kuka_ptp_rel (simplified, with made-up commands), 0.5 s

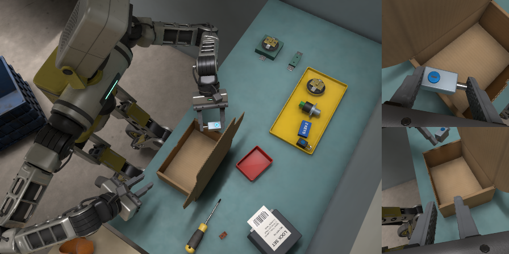R joints -16 82 37 130 -52 66 -35, 335 -213 199, 26 77 -59, 95 -31 0, 26. L joints 60 38 -45 121 -107 85 7, 435 60 130, 33 -53 -78, -87 -48 -4, 59. Torso joints 294. Base. Camera 577 -351 1099, -19 36 -91, 91 41 -3

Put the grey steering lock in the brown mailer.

L: PTP_REL {A1 6.24, A2 -15.58, A3 -6.98, A4 -10.33, A5 4.73, A6 1.65, A7 -10.99}
L: GRIP(49.4)
